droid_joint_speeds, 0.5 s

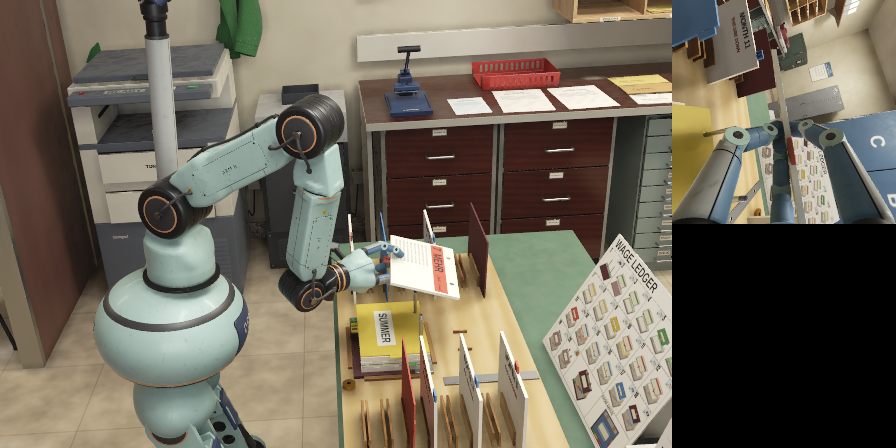R joints 26 49 140 -59 -93 37, 454 12 216, 83 55 -9, 46 -58 67, 1, tips 0 -7 145, 7 8 146, -8 -1 144. Torso joints 321. Base. Camera 309 -1528 1058, 1 90 -44, 100 -4 -5

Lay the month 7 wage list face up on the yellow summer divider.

[0.42, 0.57, -0.21, -0.72, -0.20, -0.51, 0.86, 0.000, 0.000, 0.000, 0.005, -0.005, 0.001, 0.002, 0.002, -0.002, 0.000, 0.000, 0.000, 0.000]
